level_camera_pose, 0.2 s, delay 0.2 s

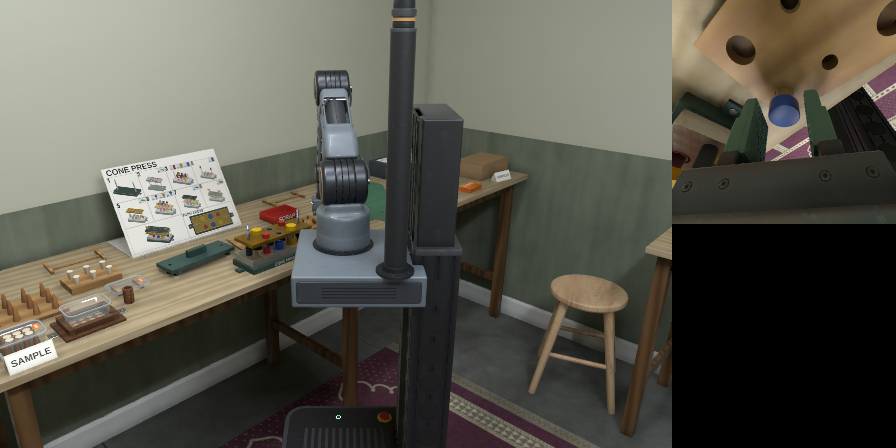R -34 674 1754, 0 100 0, 99 0 11, 37. Base. Camera 733, 0 35 94, 100 1 0
R492669689500600500599500511037 B500500500

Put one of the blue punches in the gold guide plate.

R492669689500600500599500511000
